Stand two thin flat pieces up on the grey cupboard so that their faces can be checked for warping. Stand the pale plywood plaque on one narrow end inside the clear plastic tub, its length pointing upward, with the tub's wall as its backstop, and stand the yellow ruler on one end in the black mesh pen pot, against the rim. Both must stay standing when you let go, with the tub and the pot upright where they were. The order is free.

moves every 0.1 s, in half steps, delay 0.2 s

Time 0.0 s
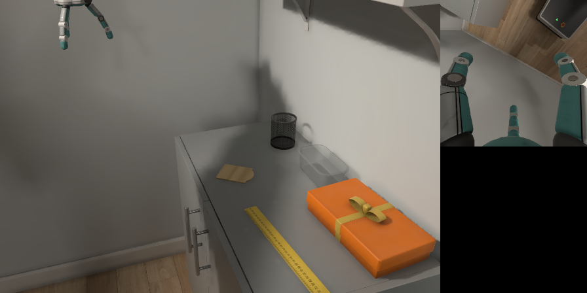C528 R398563534500600500404500471142t500418647i571541647m429541647e390501511

hold
R518500497502508498500t500504500i497498500m503498500
R547500493504518496500t500507500i494497500m506497500
R581500486507532492500t500510500i492495500m508495500
R610498480511542491500t500510500i491495500m509495500
R626498475513550491500t500509500i491495500m509495500
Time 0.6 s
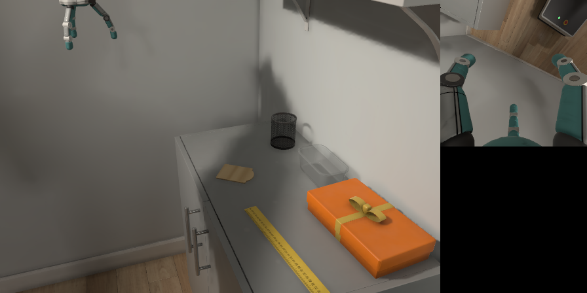C528 R404563534502600501402502479137t500424647i566538647m434538647e393501510

R628496469513552491500t500507500i497498500m503498500
R627496465515552491500t500505500i497498500m503498500
R625494461517552491500t500501500i500500499m500500499
R625494457517552493500t500501501i489494501m511494501
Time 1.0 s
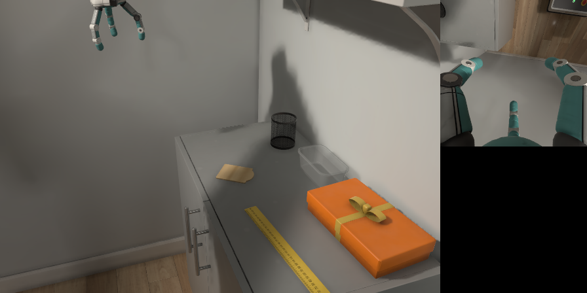C528 R433562527511599509402509520116t500436647i558533647m442533647e414501500

R624492452517552493500t500497500i500500499m500500499
R622492448519554493500t500501500i499499500m501499500
R618490444521554493500t500506500i493496500m507496500
R616490440522552496500t500515500i481489500m519489500
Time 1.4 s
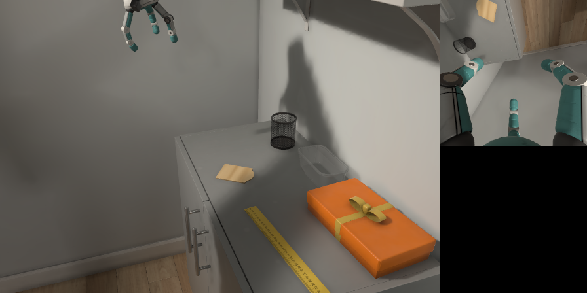C528 R460561517521597515418509556111t500435647i554531647m446531647e432501488

R615488436524552498500t500500499i501500500m499500500
R611488432526554498500i508505499m492505499
R609486427526554498500i512507499
R599486431526548500500
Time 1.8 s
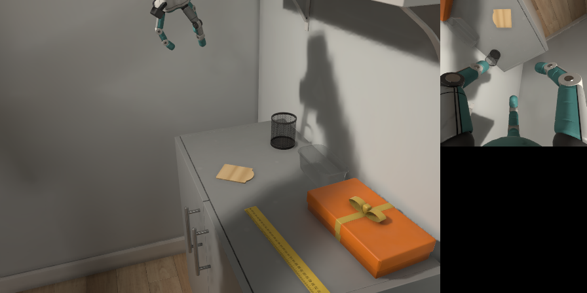C528 R481559506528593522441499581093t500442647i546526647m454526647e444501477

R585488438524542500500i502501500m498501500
R564490448518534499500
R547492461514524499500
R528494478508514501500
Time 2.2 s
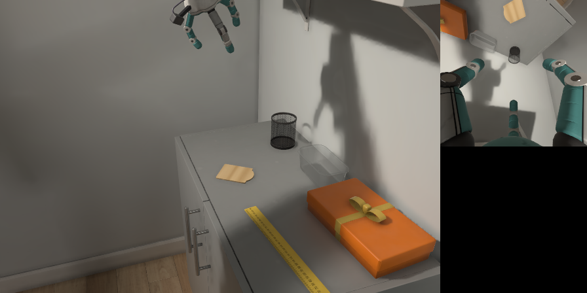C528 R501556492536589527471483594110t500437646i555531647m445532646e457501462

R513498491504506500500
hold
hold
hold
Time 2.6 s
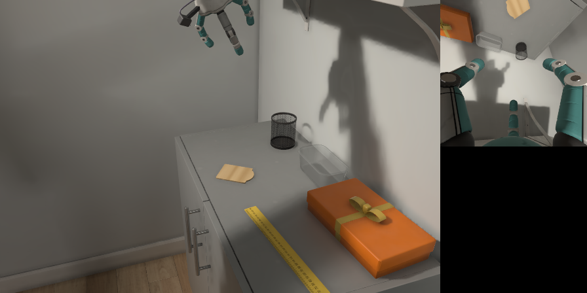C528 R506555488539588529480478595111t500437646i555531647m445532647e461501456

R500502500
R500506500
R500514500e498516500
R500524500e498524500
R500532500e498532500
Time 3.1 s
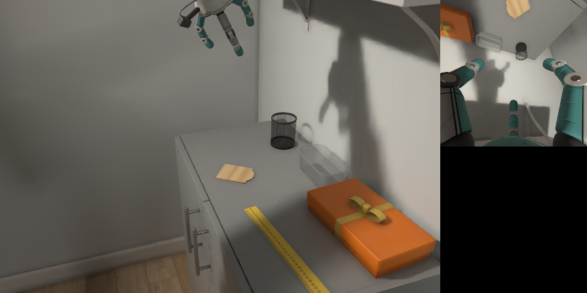C528 R506556488539588528479478595111t500437646i555531647m445532647e461502456

R498540500e498538500
R500546500e500544502
R500552500e502546502
R500558500e506546504
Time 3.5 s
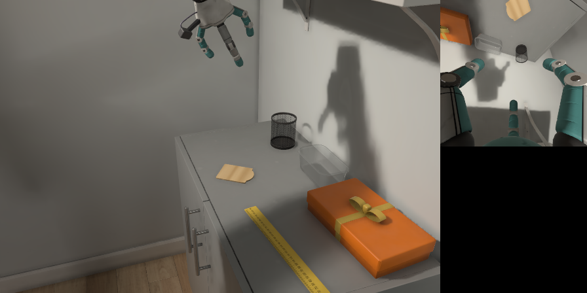C528 R506563488539588528479478595111t500437646i555531647m445532647e461508456

R500558500e506546504
R500554500e502546502
R500554500e500546502
R500556500e502546502
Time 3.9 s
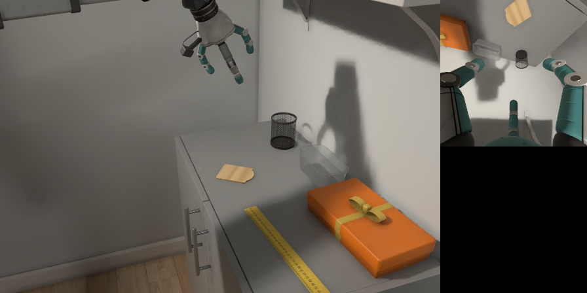C528 R506574488538588528480479596111t500437646i555531647m445532647e462518457

R500556500e502546502
R500556500e500546502
R498554500e500546500
R500556500e500546500
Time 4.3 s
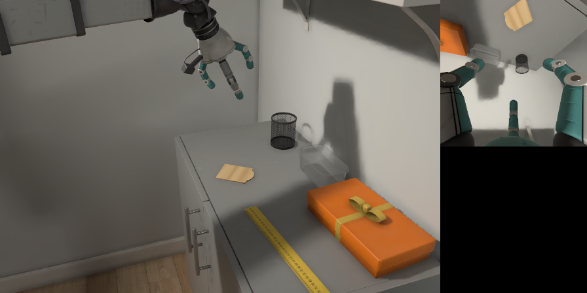C528 R506584488538589527480479596111t500437646i555531647m445532647e462528457

R500556500e500546502
R500556500e502546502
R500552500e498546500
R500554500e500546500
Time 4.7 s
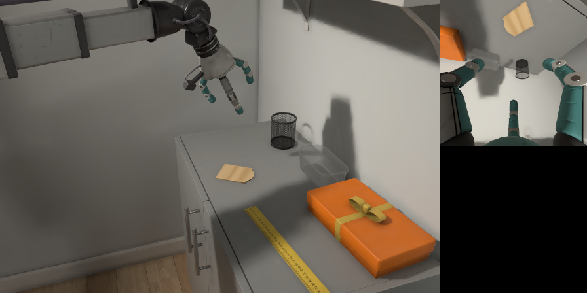C528 R506594488538589527480479596111t500437646i555531647m445532647e462538457

R500554500e500546500
R500554500e500546502
R500554500e500546500
R500554500e500546500
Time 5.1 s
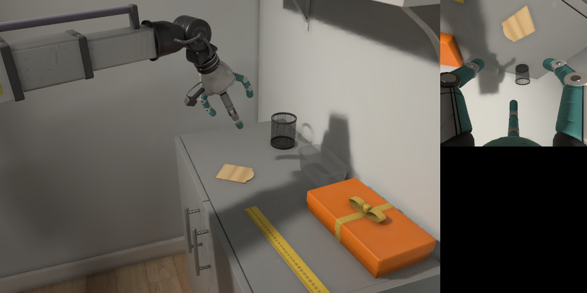C528 R506603488538588528480479596111t500437646i555531647m445532647e462548457

R500556500e502546502
R500554500e500546500
R500556500e500546502
R500556500e500546500
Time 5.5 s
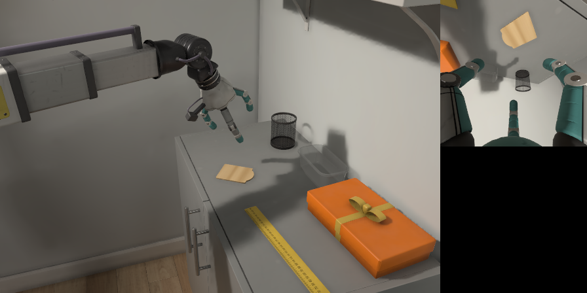C528 R506614488538588527480479596111t500437646i555531647m445532647e462558457

R500554500e500546500
R498554500e498546500
R498554500e498546500
R500554500e500546502
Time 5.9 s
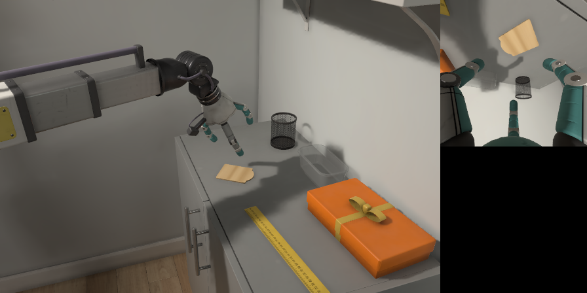C528 R506624488538588528480479596111t500437646i555531647m445532647e462568457

R500554500e500546500
R500548500e498546498
R500542500e494546496
R500532500e496534498
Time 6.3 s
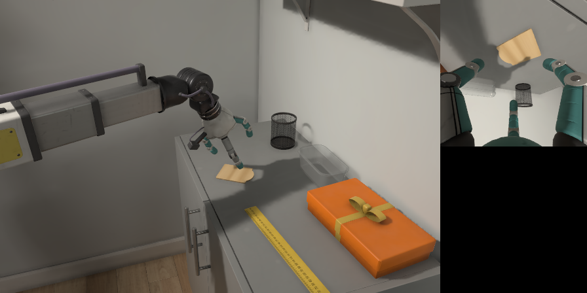C528 R506633488538588528480479596111t500437646i555531647m445532647e462578457

R500520500e498522500
R500510500e500510500
hold
hold
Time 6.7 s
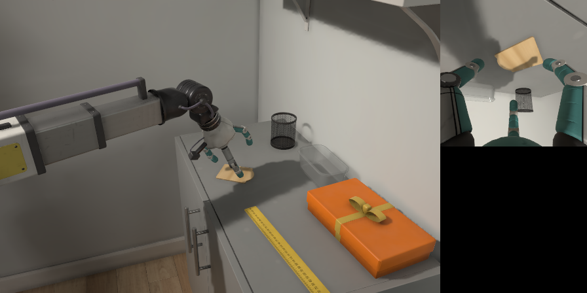C528 R506640488539588528479478595111t500437646i555531647m445532647e461586456

hold
R502508502496500506500
R504516506489500513500
R507524513482500523500
R507524515478500529500
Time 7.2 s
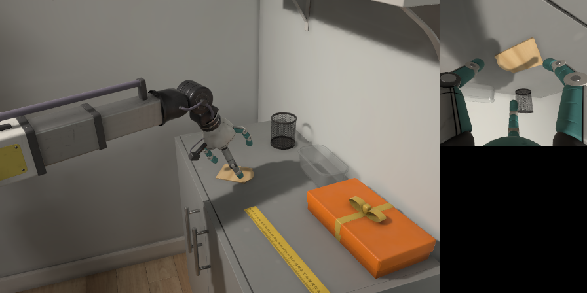C528 R506641488537589527480480596111t500437646i555531647m445532647e464586458

R507522515478498531500
R507518515478498531500
R505512512478498529500
R505508510482500525500
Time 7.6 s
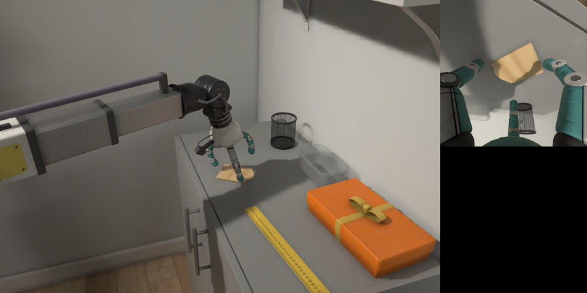C528 R507645490521597515482489598111t500437646i555531647m445532647e473586467

R503502508487500517500
R504500506491500513500
hold
R502500500498500502500
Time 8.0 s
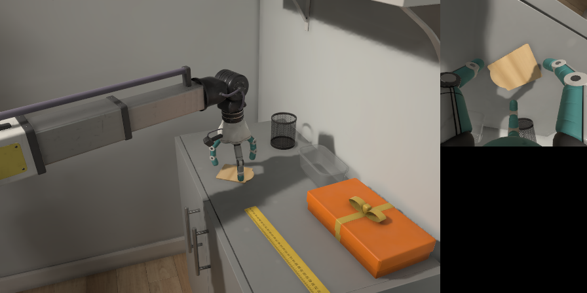C528 R507647492502600501483499599111t500437646i555531647m445532647e486586478

hold
hold
hold
R500502500
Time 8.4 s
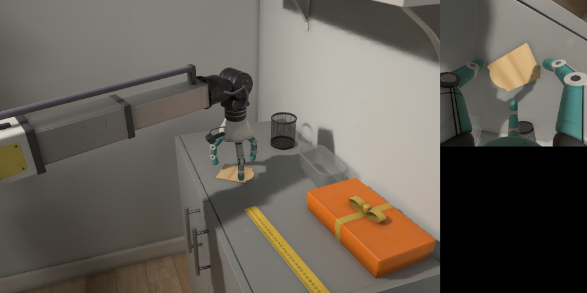C528 R507647492500600500483500599111t500437646i555531647m445532647e487586478

hold
R500504500
R500504500
R500506500
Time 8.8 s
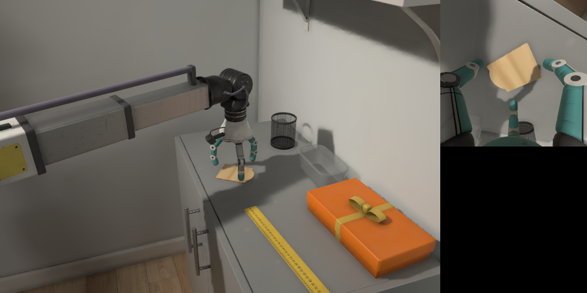C528 R508648492500600500483500599111t500437646i555531647m445532647e487586478

R500508500
R500510500
R500510500
R500510500
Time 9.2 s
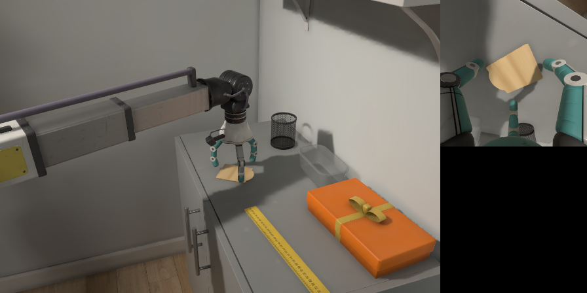C528 R508649492500600500483500599111t500437646i555531647m445532647e487588478

R500510500
R500510500
R500508500
R498508500
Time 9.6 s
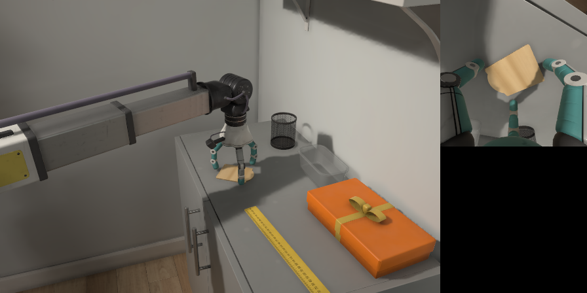C528 R508651492500600500483500599111t500437646i555531647m445532647e487590478

R498506500
R500506500
R502500500
hold
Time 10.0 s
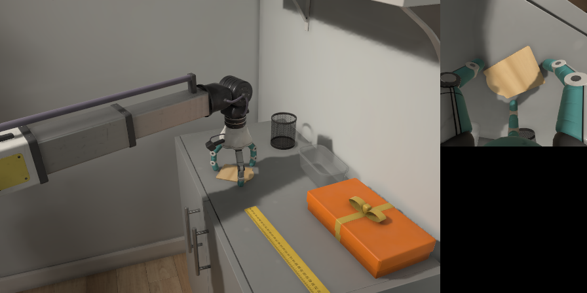C528 R507653492500600500483500599110t500437646i554532646m445532646e487591478

hold
hold
hold
Rt500505500i497498500m503498500
Rt500507500i495497500m504497500
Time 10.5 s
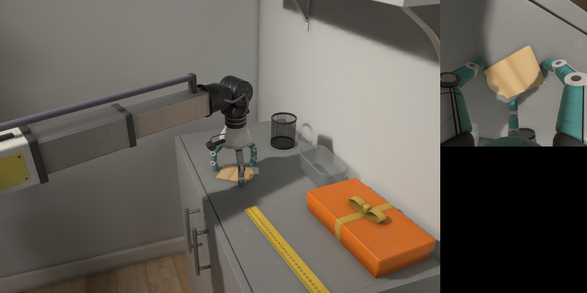C528 R507652492500600500483500599111t500437646i555532646m445532647e487591478

Rt500506500
Rt500502500i495497500m505498500
hold
R500500500t500498500i499499500m501500500
Rt500501501i494496501m506497501
Rt500503501i492496501m507496501
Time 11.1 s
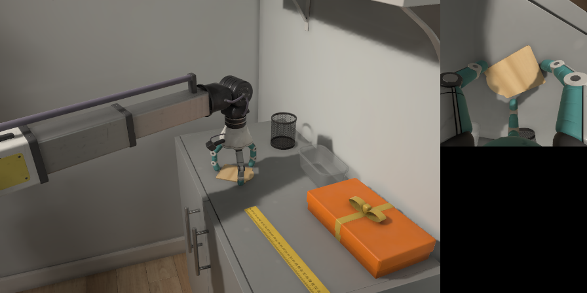C528 R507652492500600500483500599101t500443646i551529646m450529646e487591478

Rt500504500i492495500m507496500
R500500500t500503500i493496500m506496500
R500500498498506500500t500499499i501501500m498501500
R500500494498516500500t500498500i503502501m496502500
R499500488500528500500i504503501
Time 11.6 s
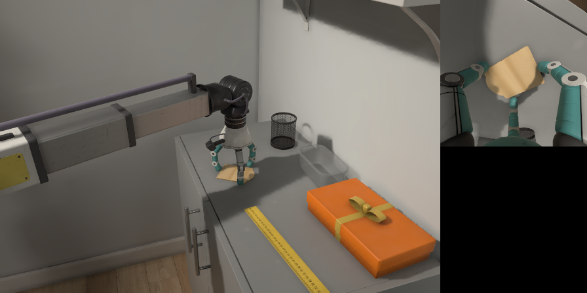C528 R507652493500600500483500599092t500445647i546526646m454527646e487591478

R499500484500540500500m496501500
R497500484500548500500i503503500
R497500484498552500500m498500500
R499500482498552500500m499499500
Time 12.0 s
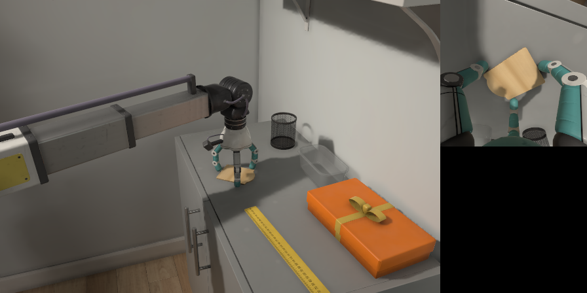C528 R507652490500600500505500600099t500443647i550527647m450529646e486591475

R499500480498552500500m500498500
R498500478500552500500i499501501m501497501
R498500478500554500500i498500501
R499500480500554500500i498500501
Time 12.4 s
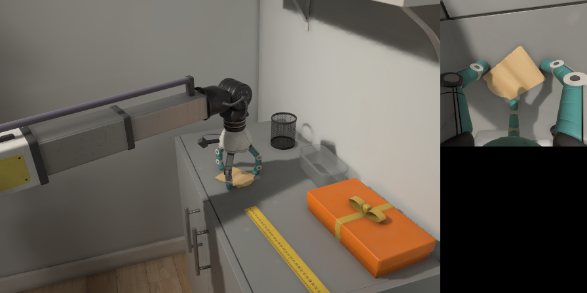C528 R507652487500600500536500593101t500444647i552529646m449530646e486591473

R499500480498552502500t500503500i494497500m506496500
R497500480498552502500t500504500i493496500m507496500
R497500480500552502500i493496500
R498500478500552500500t500503500i493497500m505496500
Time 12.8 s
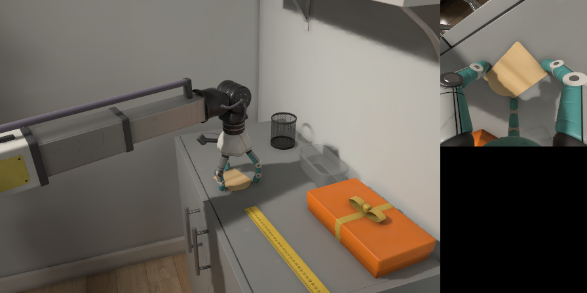C528 R506652483500600500567500574100t500444647i552530647m450530647e485591469

R499500482500546502500t500496500i498501500m498499500
R499500490t500494500m497500501
R500500496i498502500m496500501
R500500500500500500500t500499500
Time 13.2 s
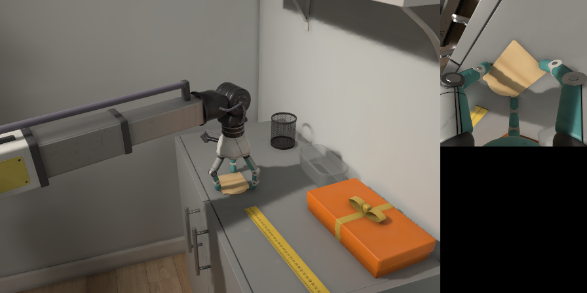C528 R505652479500600500589500545095t500446647i550527646m453529646e484591465

Rm496498501
Ri497501501
hold
Rm497498500
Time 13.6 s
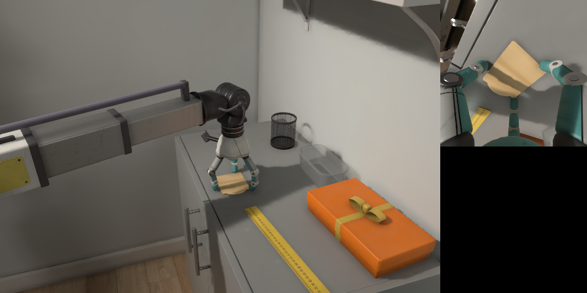C528 R505652479501600500589499545098t500443647i550528646m452529647e484591465

Ri497501500
R502500498500508502500
R502500498500518502500
R502500498500532502500
R502500498500544502500
R500500496502550502500i498500500m500498501
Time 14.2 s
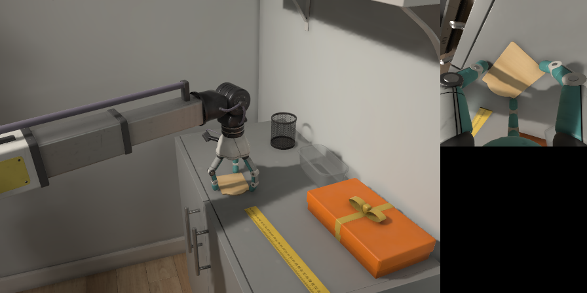C528 R505652479501600500592499540098t500443647i549528647m450529646e484591465

R500500496502550502500m501498501
R498500498500542502500m501497501
R498500500500526502500i499500500m501496501
R496500500502502502500
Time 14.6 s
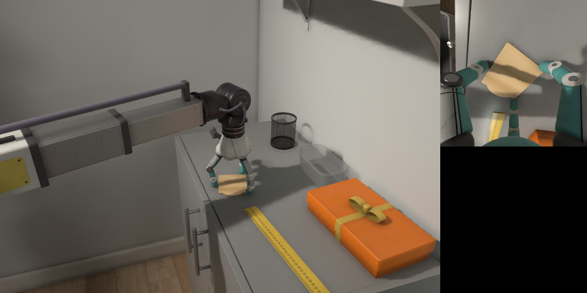C528 R506652479501600501600499509099t500443647i548529647m449530646e484591465

R496500500502474502500m502495501
R494500494502480502500
R495500486502508502500m505497501
R496500478502534502500i500499501
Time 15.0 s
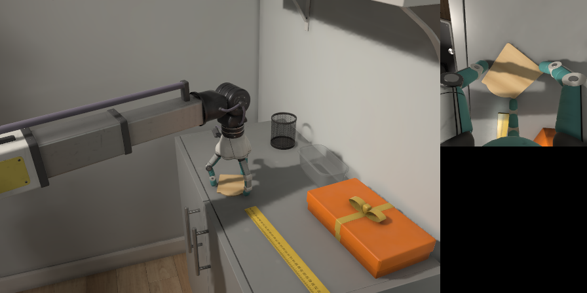C528 R505652478501600500600499510099t500443647i548529646m447527647e483591465

R494500472502546502500
R494500470504550502500i498499500m502496500
R494500470504552502500m500496500
R494500474502548502500
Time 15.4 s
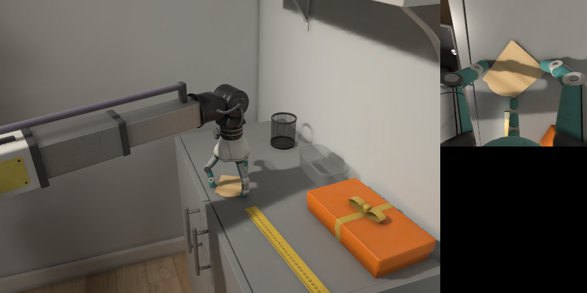C528 R504652475501600500600499491098t500443647i551529647m453529647e482591462

R494500477502542502500i496500500m497497501
R495500482502534502500i496500500m496498501
R497500484502526502500i495500500
R497500490502518502500m494499501
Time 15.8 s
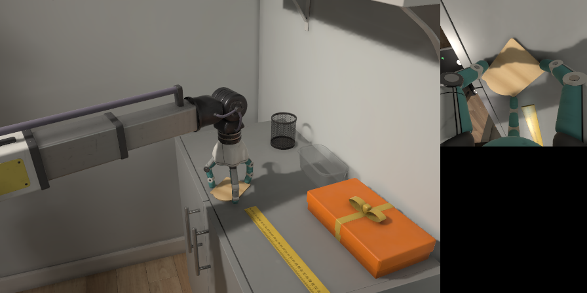C528 R503652469501600500590499457095t500443647i551528646m455527646e481591456

Ri495501501
Rm492500501
Rm492500501
Ri495501501m493501501
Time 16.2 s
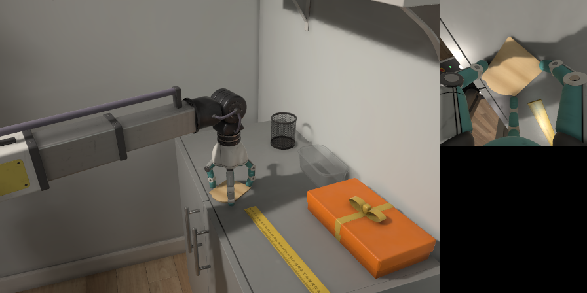C528 R503652468501600500586499449095t500443647i550528646m455526646e481591455

R498502498502508502500m493501501
R498502496502518502500i494501501
R498502496502532502500
R496502496504542502500m495500501
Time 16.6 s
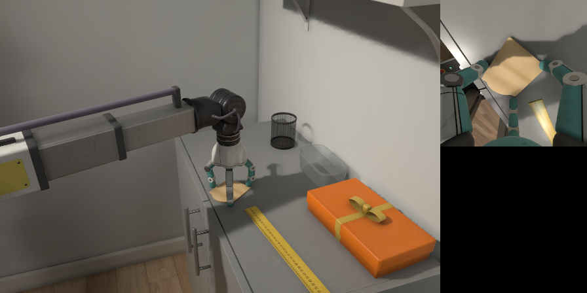C528 R503652468502600500584498447098t500443647i550528646m451528647e480591456

R496502496504548502500i494502501
R494502496504550504500m496496501
R494502500504544502500m496494501
R494502502504530502500i496504501m497493501
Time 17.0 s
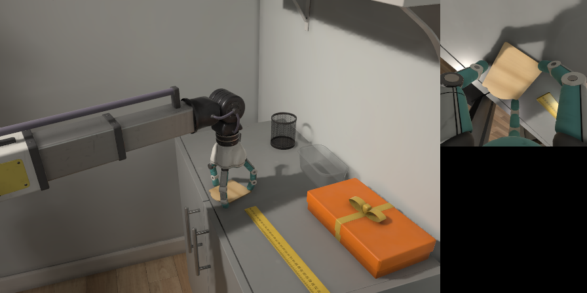C528 R502652468502600499567498425099t500444647i548527647m450533647e480591455

R496502506504506502500m498491501
R499502508504480502500
R496502506504466502500m502491500
R486502499504466502500m505493500
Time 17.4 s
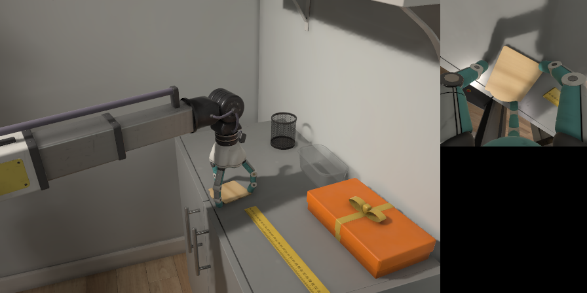C528 R502652468502600499557498418101t500444647i548529647m446531647e479591456

R473502488504478502500i500496501m506494500
R460500475504490502500i499494501m506495501
R454502469i497492501m504497501
R458502469i495494501m501500501
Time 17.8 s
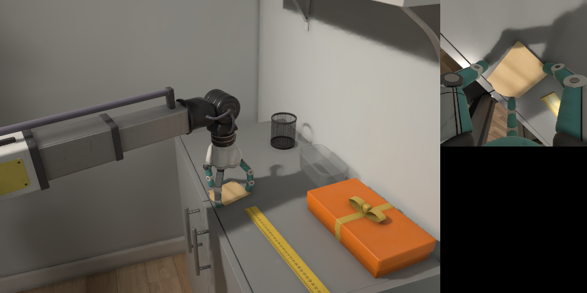C528 R498652467502600500572498431099t500444647i549535646m450524646e477591455

R466502476i493493500m496502501
R473500480i493492501m497505500
R483500487i491492501m497505500
R492500493500500504500m496504500
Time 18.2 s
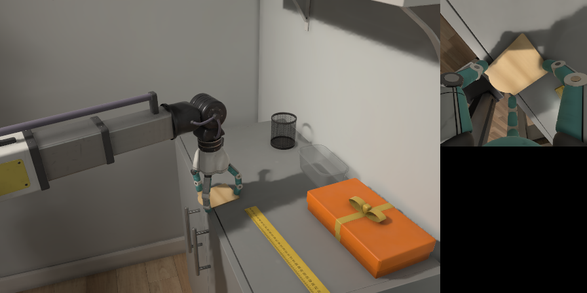C528 R490652461502600501573499431097t500443647i552531646m454524647e467591448

Ri491494501m498502500
Ri490494501
Ri492495501
R496500500500508504500t500504500i492496501m505498500
R496500500500518504500t500506500m506497500
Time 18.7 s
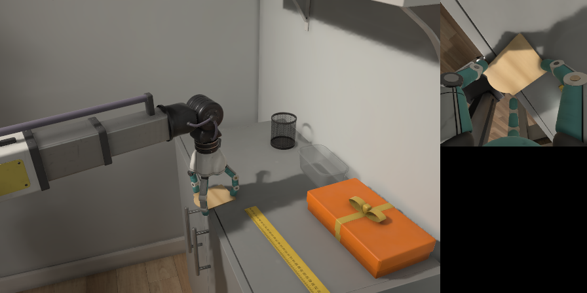C528 R490652460502600502573499431100t500443647i552529646m451528647e467591447

R496500504500520504500m506497500
R499500508500514504500
R503500512498498504500t500499500i494499501m501500500
R507500517498480504500i496500501m499500500
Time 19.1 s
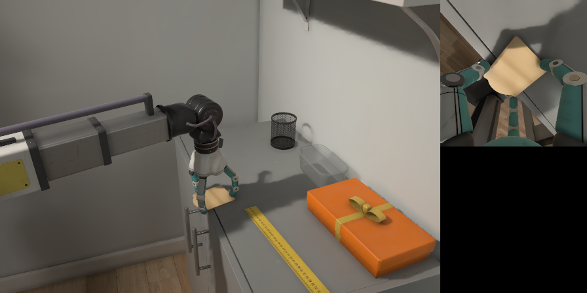C528 R489652461503600502566500425093t500447647i551527646m455526647e466591447

R501502514498478504500t500495500i499500500m497502500
R492502505500486504500
R488502499i502496501m499503500
R492500499t500499500i501495501
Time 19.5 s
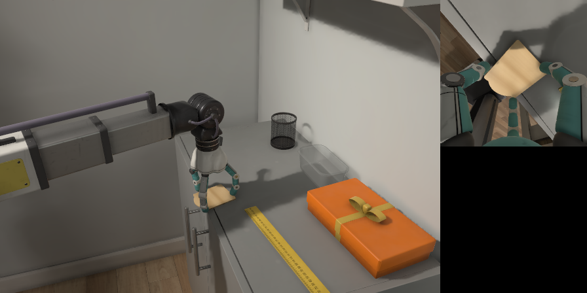C528 R490652463502600501572499430095t500446647i547531646m451527647e467591449

R496500502i499493501m500500499
Ri498492501m500499500
Ri498491501
R498500504500506504500i497490501
R498500504500518504500
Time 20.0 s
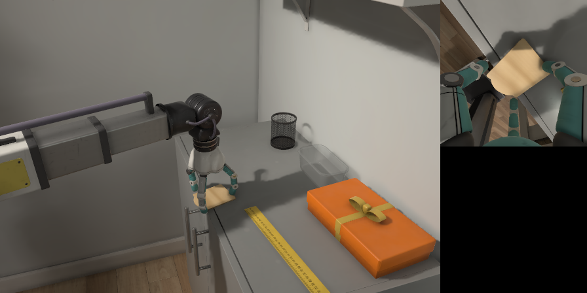C528 R489652462502600501573499432100t500443647i551532646m451528646e466591449

R500500506500520504500i496490501
R503500508500516504500i494491501
R505500508500500502500i493493502
R507500509500480502500i493494502
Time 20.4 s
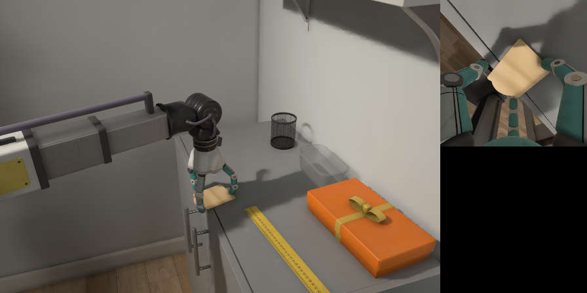C528 R489652463502600501566500425100t500443647i553528646m451528647e466591449

R502500506500474504500i494495501
R492502501500484504500m502500500
R488502499m504501500
Rm504501500
